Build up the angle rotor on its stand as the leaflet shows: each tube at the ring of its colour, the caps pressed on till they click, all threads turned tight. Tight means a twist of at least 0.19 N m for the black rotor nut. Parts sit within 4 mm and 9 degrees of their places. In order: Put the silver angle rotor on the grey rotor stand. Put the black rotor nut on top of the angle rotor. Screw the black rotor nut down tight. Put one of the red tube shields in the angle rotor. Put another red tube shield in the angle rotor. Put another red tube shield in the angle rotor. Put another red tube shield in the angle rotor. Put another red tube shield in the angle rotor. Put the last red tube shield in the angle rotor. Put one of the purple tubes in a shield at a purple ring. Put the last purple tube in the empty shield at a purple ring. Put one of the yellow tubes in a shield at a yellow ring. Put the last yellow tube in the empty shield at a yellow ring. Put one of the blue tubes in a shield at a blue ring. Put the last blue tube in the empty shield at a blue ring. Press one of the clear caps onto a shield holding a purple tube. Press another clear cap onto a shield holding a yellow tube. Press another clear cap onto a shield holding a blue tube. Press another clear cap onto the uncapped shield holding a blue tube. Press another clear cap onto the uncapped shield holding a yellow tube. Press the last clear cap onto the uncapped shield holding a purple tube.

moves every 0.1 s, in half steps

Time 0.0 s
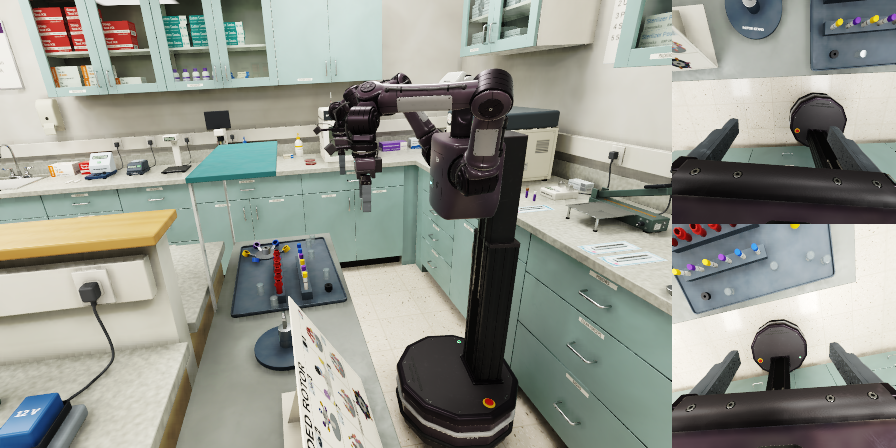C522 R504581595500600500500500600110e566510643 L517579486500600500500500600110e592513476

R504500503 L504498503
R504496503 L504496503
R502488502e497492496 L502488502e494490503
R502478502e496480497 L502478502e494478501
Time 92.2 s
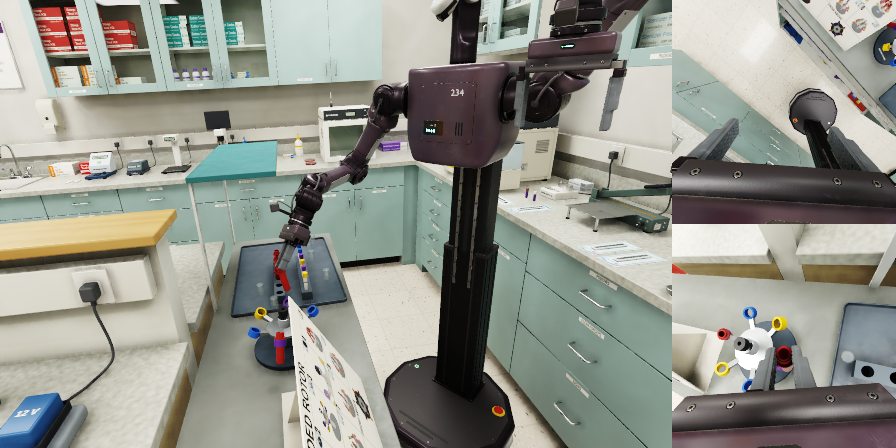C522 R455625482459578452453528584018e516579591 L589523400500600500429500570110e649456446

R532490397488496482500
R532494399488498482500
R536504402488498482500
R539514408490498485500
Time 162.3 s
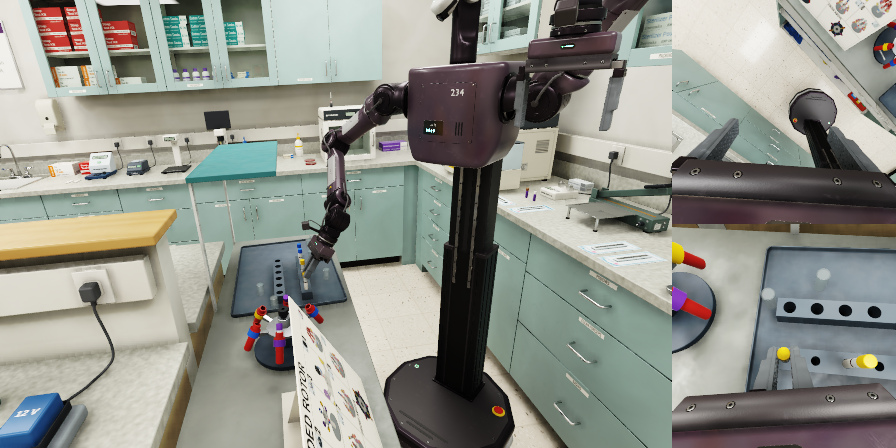C522 R468651520446582481467500595014e500557606 L589523400500600500429500570110e649456446

R502500500
hold
R502498500
hold
hold
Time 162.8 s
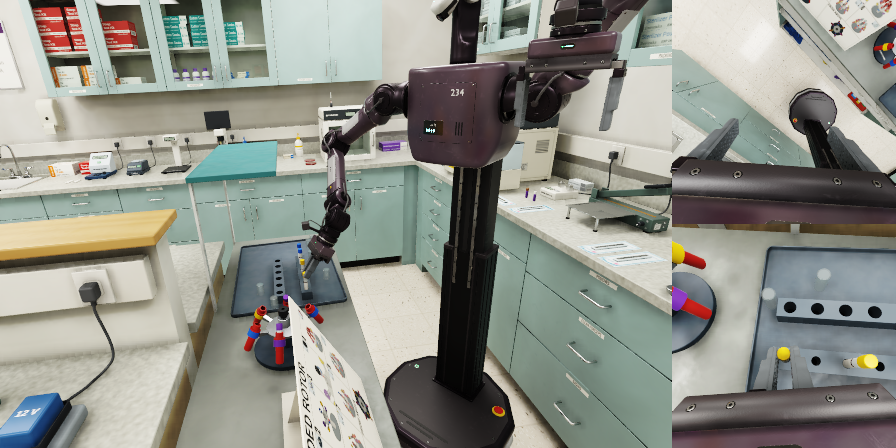C522 R468651520446582481467500595014e500557606 L589523400500600500429500570110e649456446

R502478500
R502456500
R502446500
R503446496
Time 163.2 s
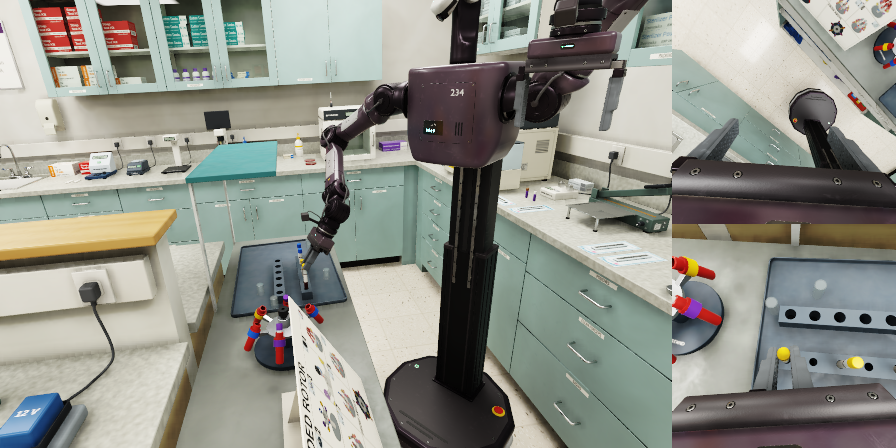C522 R468642519446582481467500594014e499553608 L589523400500600500429500570110e649456446

R512444471497504494500e501506496
R520442444496508487500
R525450423494510483500
R526462411493512481500
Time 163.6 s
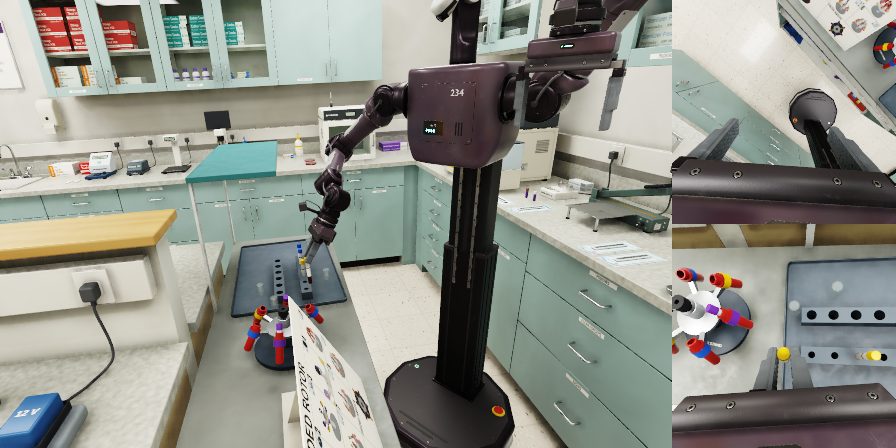C522 R472631506453586481473507596014e503562604 L589523400500600500429500570110e649456446

R521468404493514481500e572624385
R515470403493514479500e574608357
R501468401491514479500
R489468400491514477500
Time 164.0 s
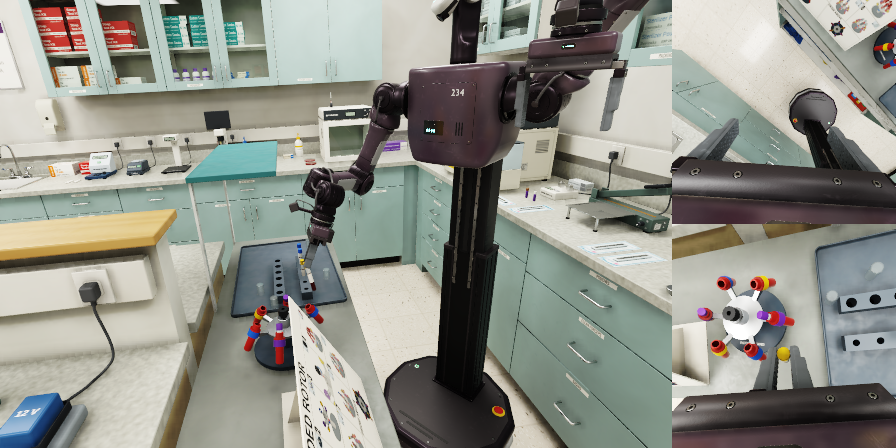C522 R473624484465591479486517598014e519585576 L589523400500600500429500570110e649456446

R475470402491512479500
R462472406491512479500
R458480407491512481500
R462492406491512481500
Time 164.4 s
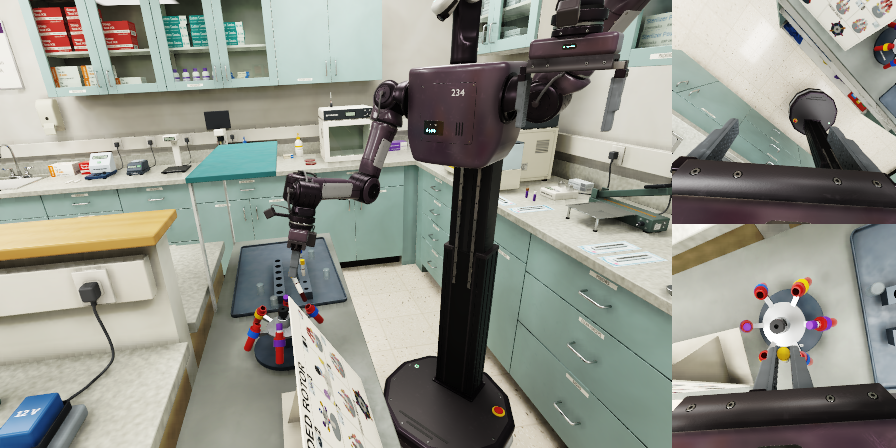C522 R465620462479595476499524597014e521584545 L589523400500600500429500570110e649456446

R478512426494508487500
R498532453495506493500
R505528480496504497500
R502510498
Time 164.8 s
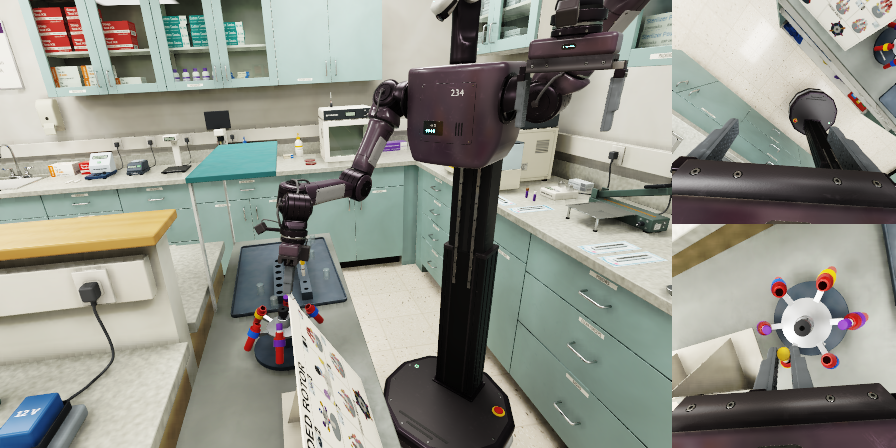C522 R464625453484595475504526596014e514580540 L589523400500600500429500570110e649456447

R501500504
hold
hold
hold
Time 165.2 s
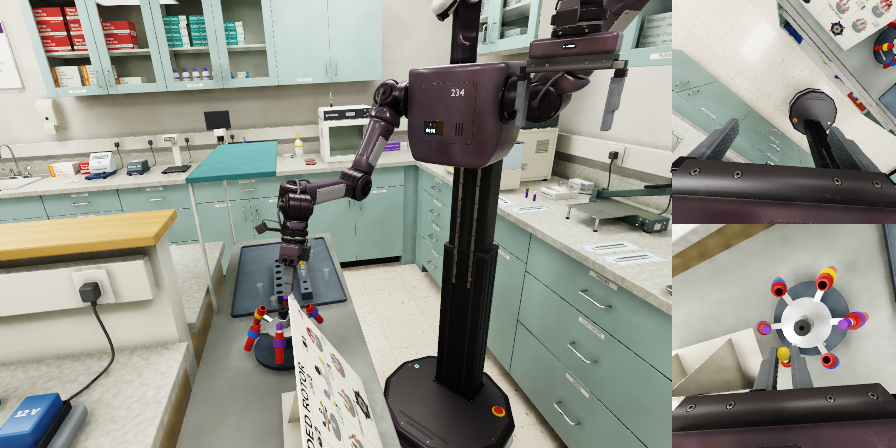C522 R464625453483595474504527596014e514580540 L589523400500600500429500570110e649456446

hold
R499498504
hold
hold
hold
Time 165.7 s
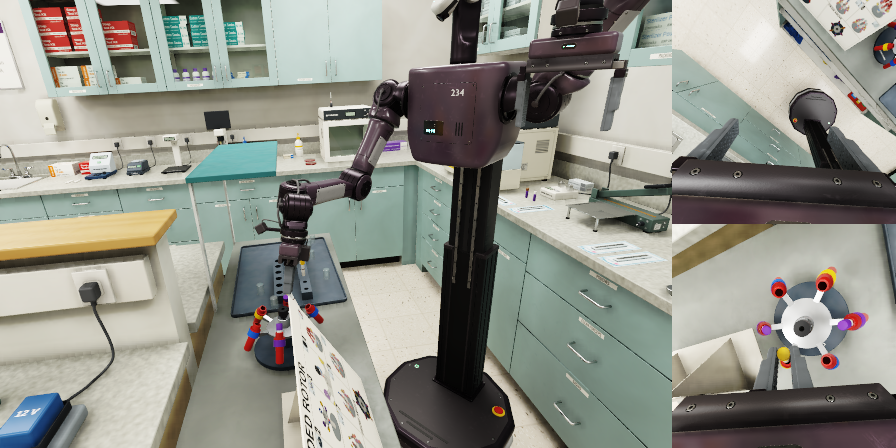C522 R464625453483595474504527596014e514580541 L589523400500600500429500570110e649456447

R504506503
R506514501502500500500
R508516499
R511516495
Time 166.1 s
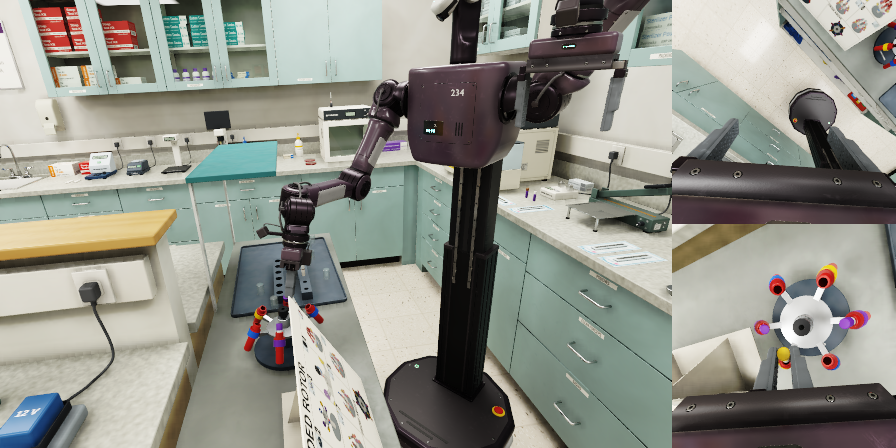C522 R465628452483595475504525597014e513580541 L589523400500600500429500570110e649456446

R515524496
R519532495
R519538493
R517534492
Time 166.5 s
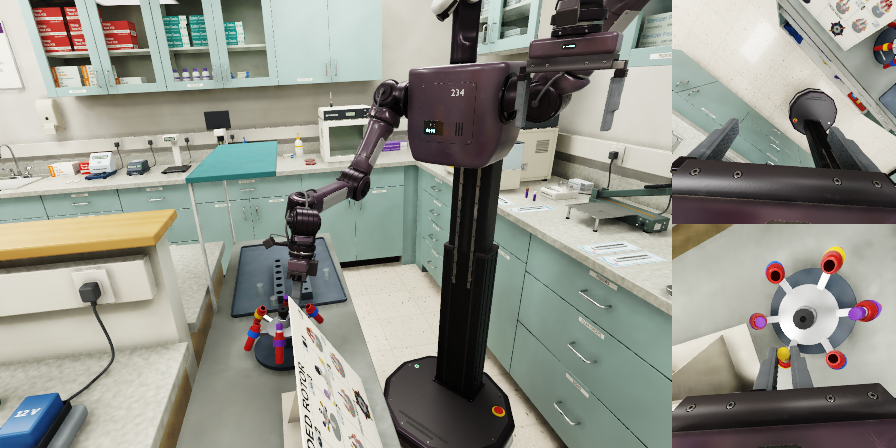C522 R469635450483596476504525597014e513580542 L589523400500600500429500570110e649456446

R519534495
R519532495
R517528496
R510520497500498502513
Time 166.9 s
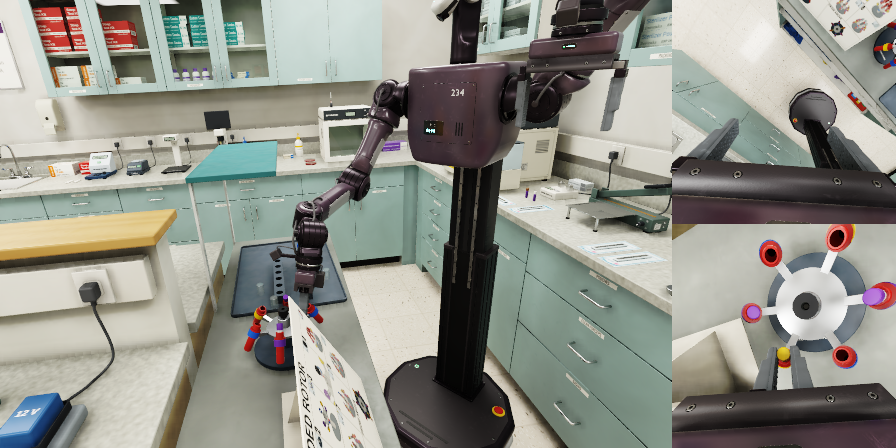C522 R472642449483596476504525597014e513580543 L589523400500600500429500570110e649456447

R506510499
hold
hold
hold
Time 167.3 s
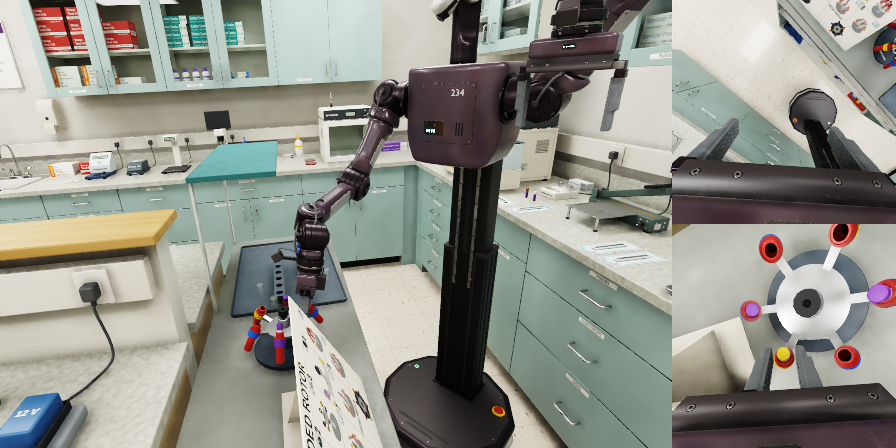C522 R473643448483595475503526597027e513580543 L589523400500600500429500570110e649456446

hold
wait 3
R488478513
R478458525
R478460556503494505500e496506528
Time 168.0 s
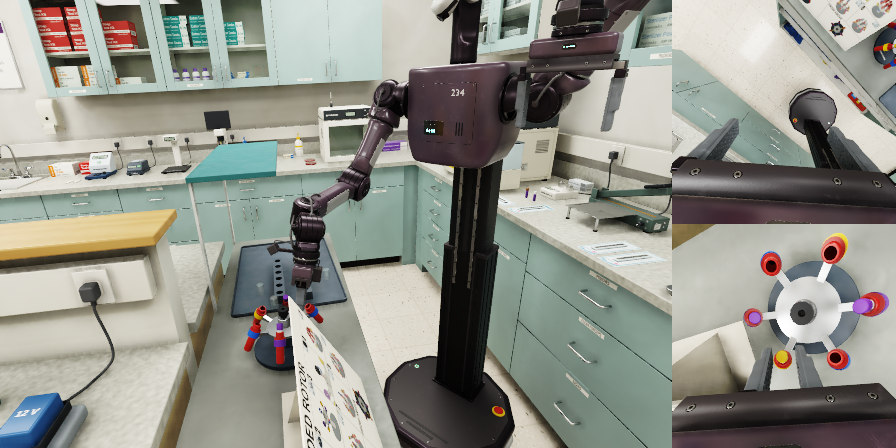C522 R470638452482595475502525597027e513581544 L589523400500600500429500570110e649456446

R484474587505490507500e501514553
R486486601505488509500
R490494606507488509500
R494500606507488509500
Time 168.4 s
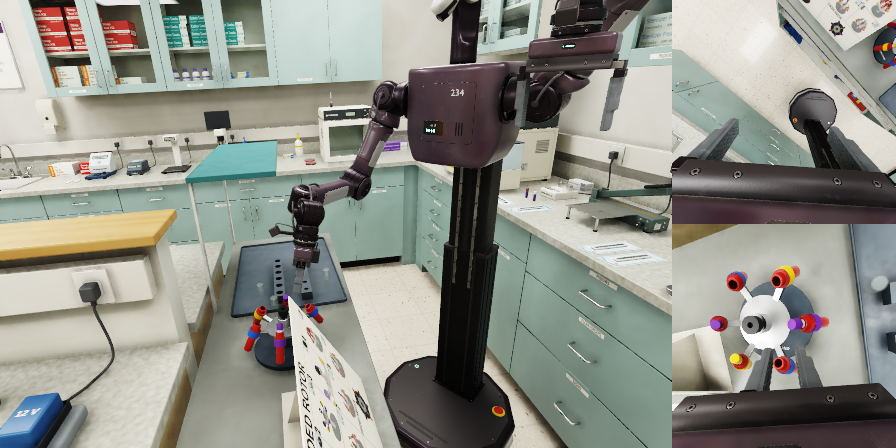C522 R467635473478595478492521597027e515584559 L589523400500600500429500570110e649456447

R494502604507488509500
R494504602509488511500
R496506602507486511500
R496506604507486509500e497478594
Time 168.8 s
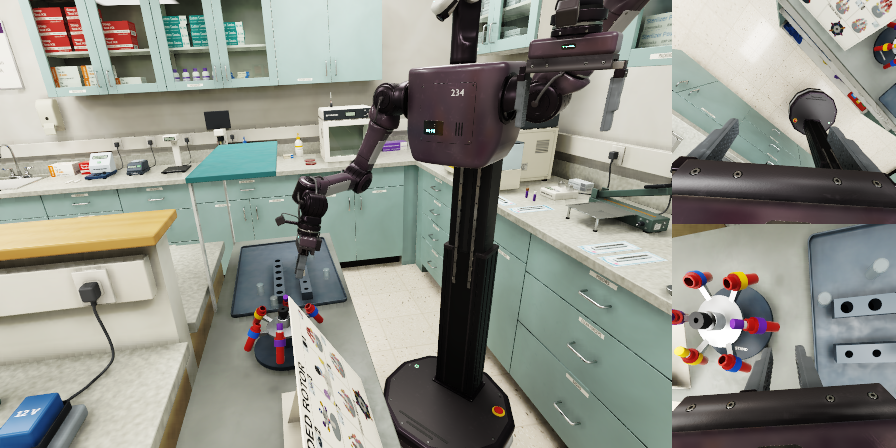C522 R466636496472594480480515597027e518584579 L589523400500600500429500570110e649456446

R496504602507488509500e495468594
R496504602507488509500
R496506602507488509500
R496506602507488509500
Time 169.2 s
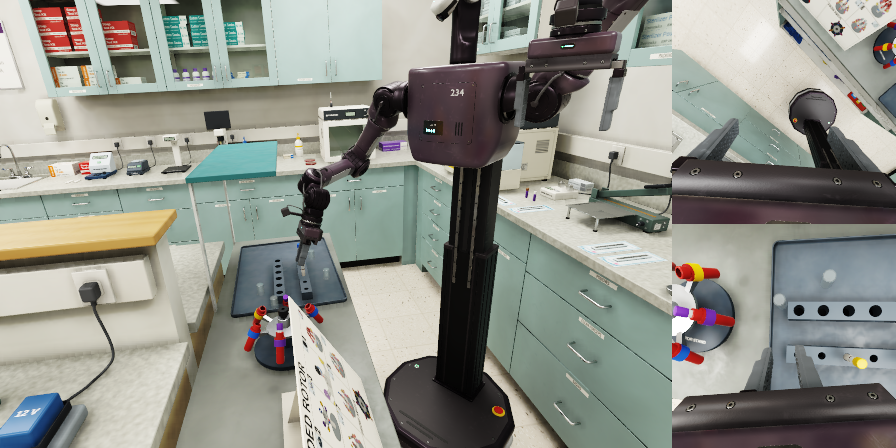C522 R465637518468593482471508595027e518575601 L589523400500600500429500570110e649456446

R496508600507488511500
R497512598507488511500
R497516594505488509500
R498522574505490507500
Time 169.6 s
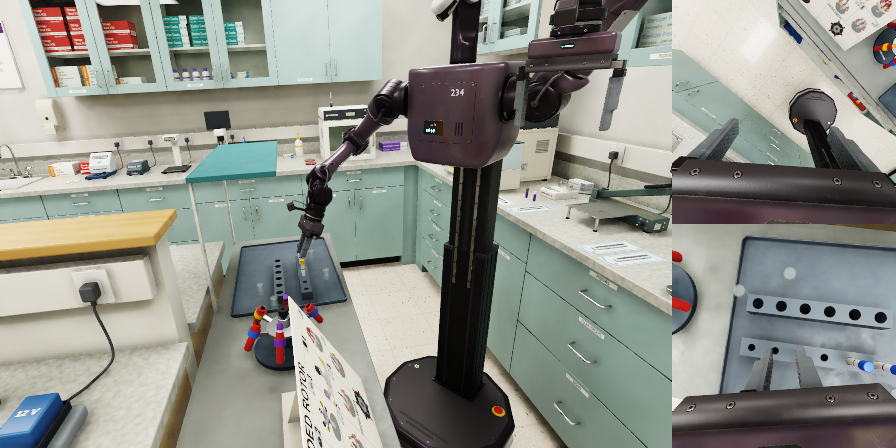C522 R464640539463591483461502592027e519558620 L589523400500600500429500570110e649456446

R499522548503494506500
R499514524
hold
hold
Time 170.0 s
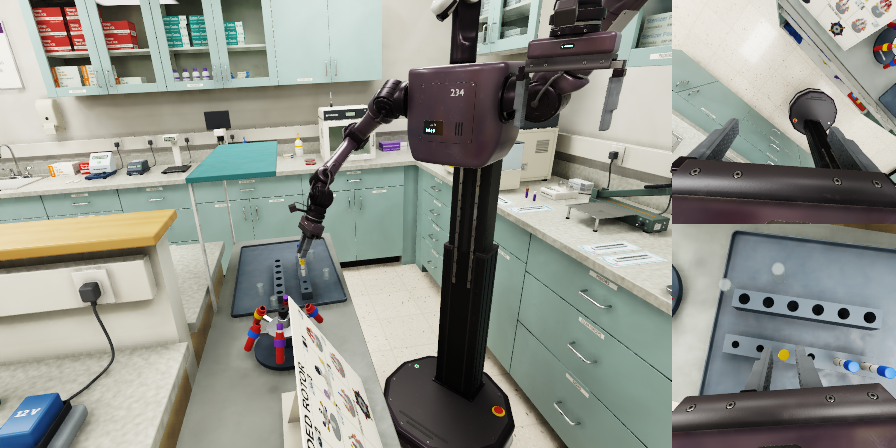C522 R463643543461590483460500592027e520553624 L589523400500600500429500570110e649456446

hold
hold
hold
R506500501
hold
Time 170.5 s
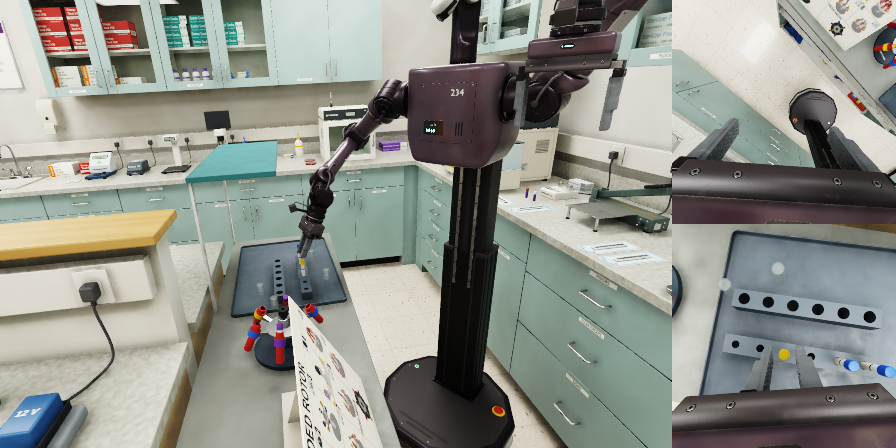C522 R463643544461590483460500592027e520553624 L589523400500600500429500570110e649456446

hold
hold
R502514500
R504530503
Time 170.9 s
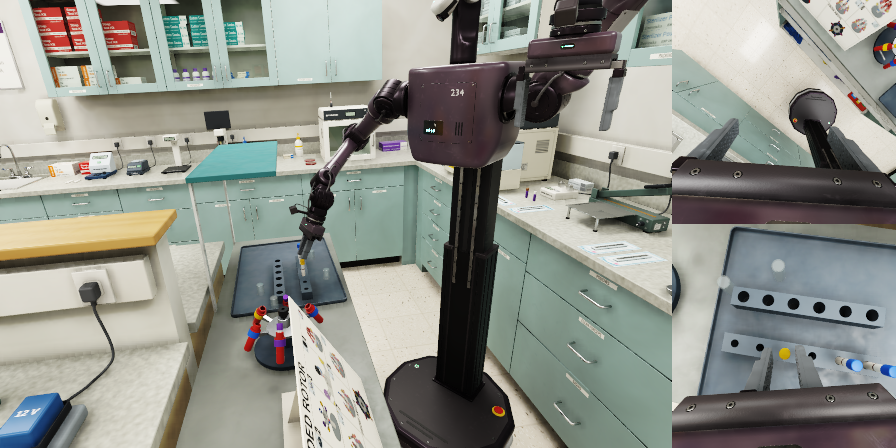C522 R464646543461591483460500592027e521554623 L589523400500600500429500570110e649456446

R502534502
R502528500
R502518500
R502508500
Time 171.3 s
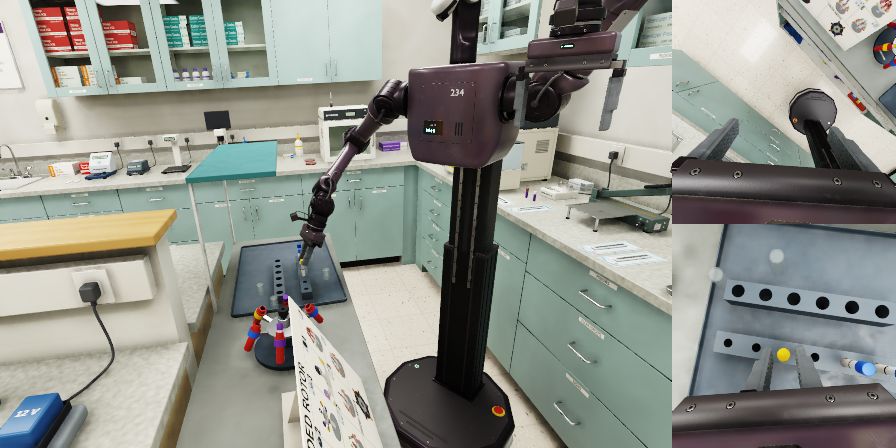C522 R464651543461591483460500592027e521557622 L589523400500600500429500570110e649456446

hold
hold
R502498502500500500481
hold
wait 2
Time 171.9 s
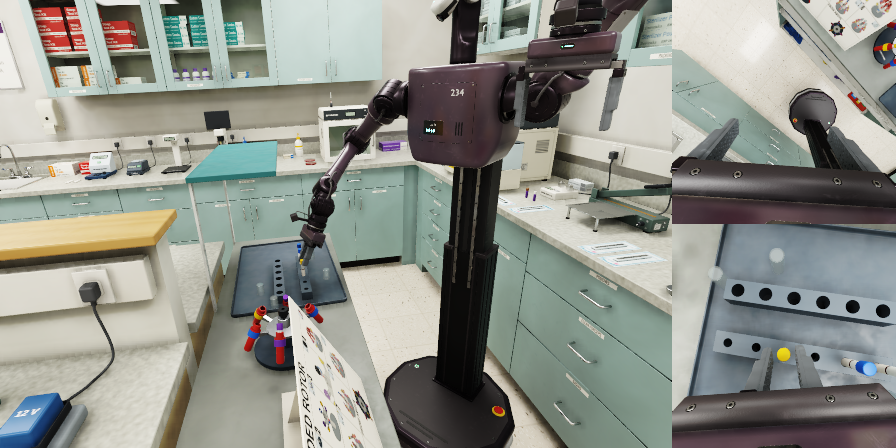C522 R464651543461591483460500592026e521557622 L589523400500600500429500570110e649456446

hold
hold
hold
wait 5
Re492498497
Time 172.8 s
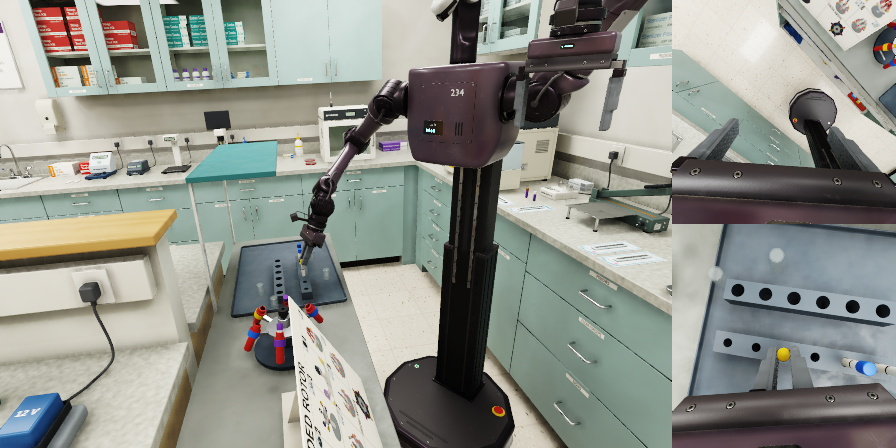C522 R464651543461591483460500592014e521557622 L589523400500600500429500570110e649456446

R500498500
hold
hold
hold
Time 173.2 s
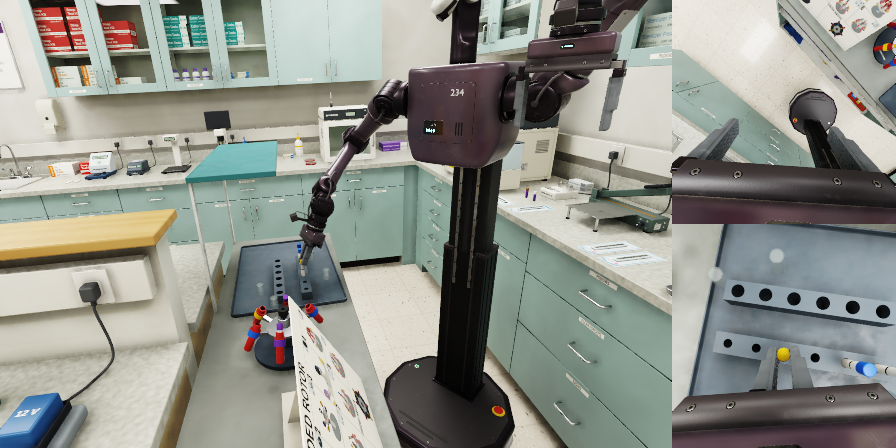C522 R464651543461591483460500592014e520556622 L589523400500600500429500570110e649456446

R502478500
R502456500
R504448503
R503448496
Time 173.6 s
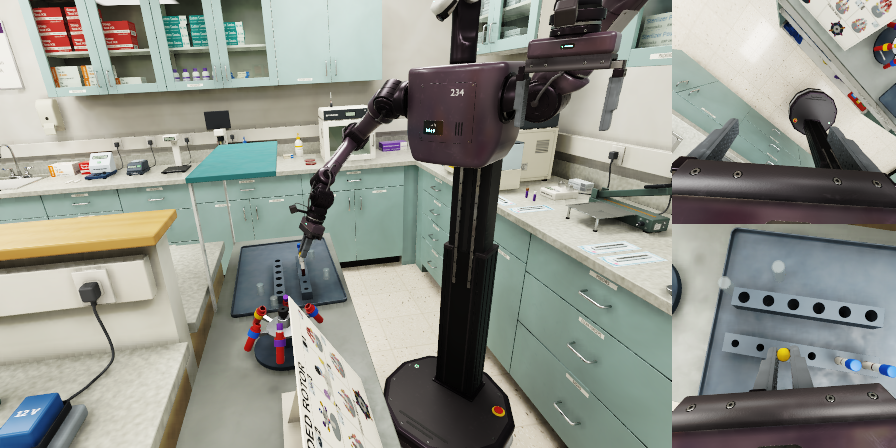C522 R464643543461591483460500592014e520553624 L589523400500600500429500570110e649456446

R498448467503494505500
R495452437509488507500
R492460412513482510500
R489468402513480512500
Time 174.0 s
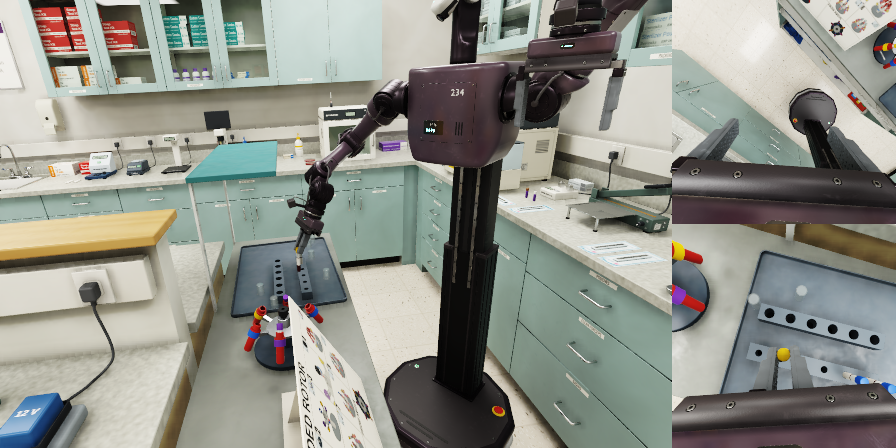C522 R463634531458589485453493588014e515559617 L589523400500600500429500570110e649456446

R490474396513480512500
R492476396515480512500
R492478396514480514500
R492480396512478514500
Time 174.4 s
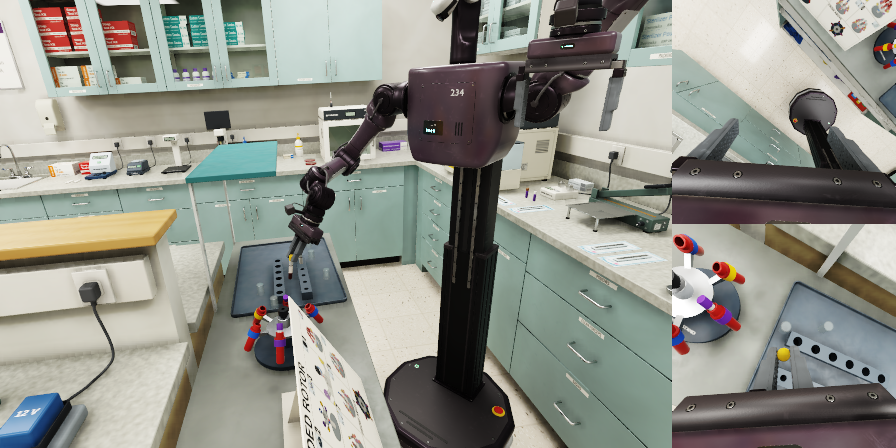C522 R460629505451586488440477576014e509572597 L589523400500600500429500570110e649456446

R492480394512478514500
R490480394512480514500
R490480396513480512500
R488482397514478512500
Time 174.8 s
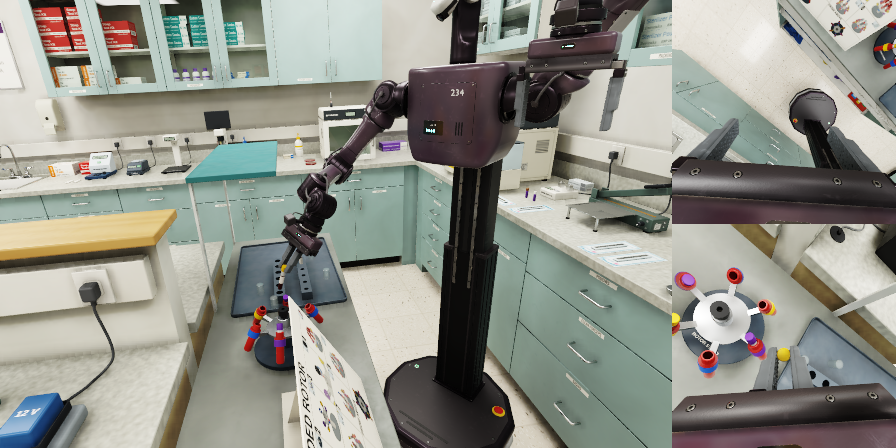C522 R457625481445582488431463563014e501574576 L589523400500600500429500570110e649456446

R488486397514478514500
R487490401512480514500
R487500421509484509500
R485508447505488507500e480470441
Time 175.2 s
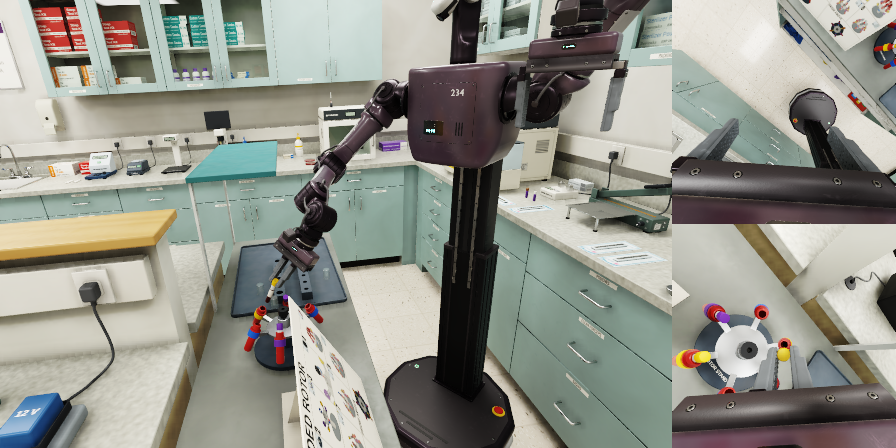C522 R454624462439579488428452550014e494569556 L589523400500600500429500570110e649456446

R491508477
R496502497500498500500
hold
hold
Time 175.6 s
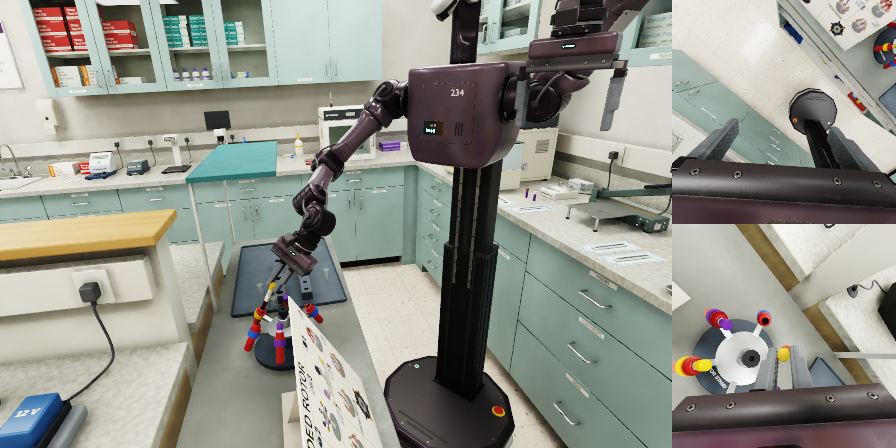C522 R453625459439578487427450547014e492566553 L589523400500600500429500570110e649456447

hold
hold
R497504504
R495510507
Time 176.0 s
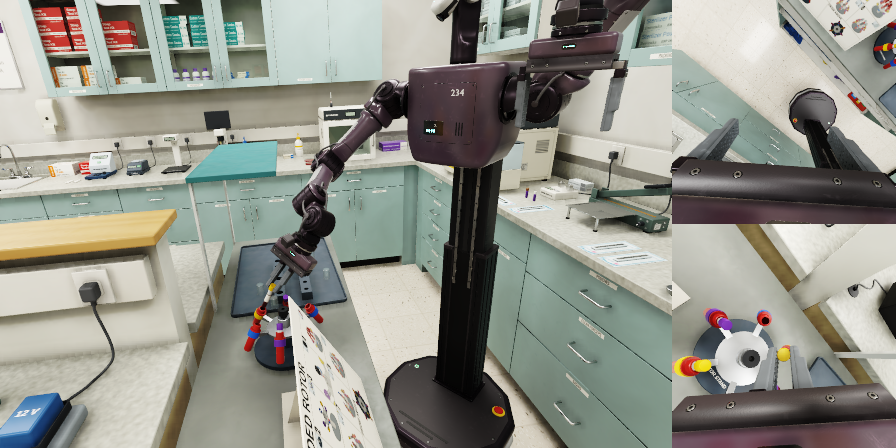C522 R452626459439578487427450547014e492566553 L589523400500600500429500570110e649456446

R492516511
R490518511498498502500
R488522511
R486528510500500500500
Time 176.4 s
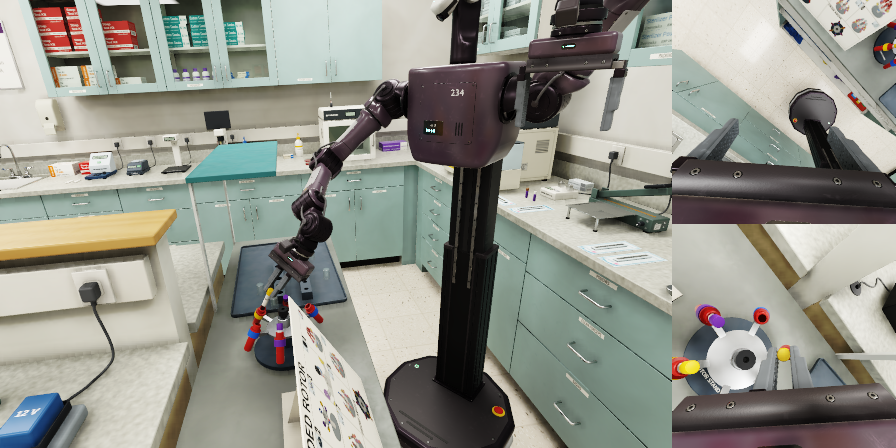C522 R450630461438577486427450547014e491565554 L589523400500600500429500570110e649456446

R484532512
R484534514
R482536516
R482536514
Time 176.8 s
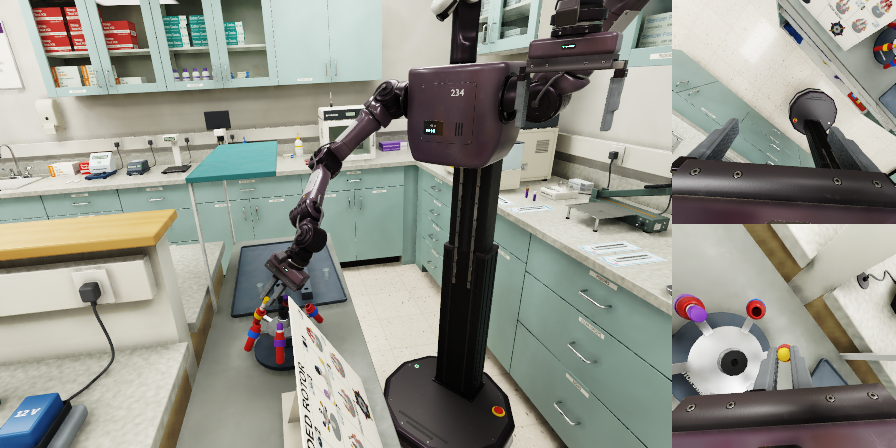C522 R446639463438578487427450547014e490565554 L589523400500600500429500570110e649456446

R486528510
R493520509500500500513
R495510507
hold
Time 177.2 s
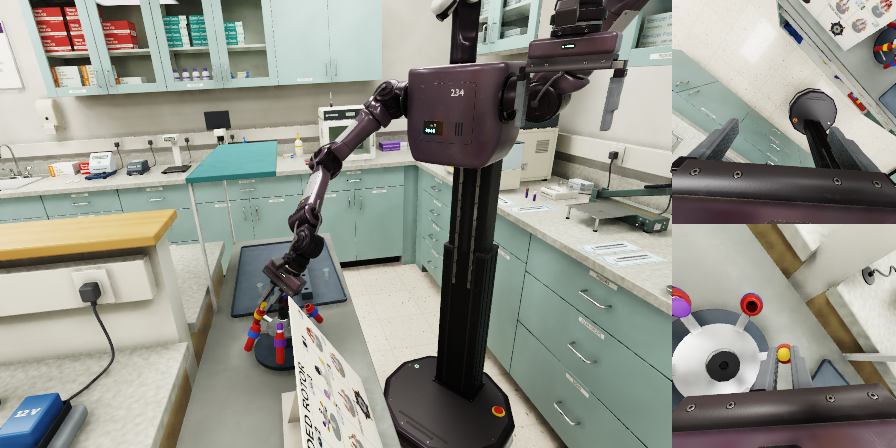C522 R444643465438578487427450547014e490565553 L589523400500600500429500570110e649456446

hold
R502500502
hold
R502498502
hold
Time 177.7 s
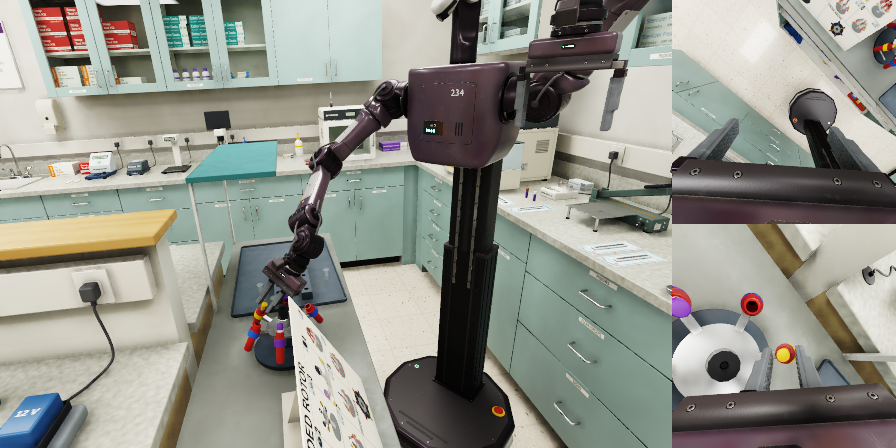C522 R444643465438578487427450547027e491565553 L589523400500600500429500570110e649456446

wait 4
R499498504
hold
hold
hold
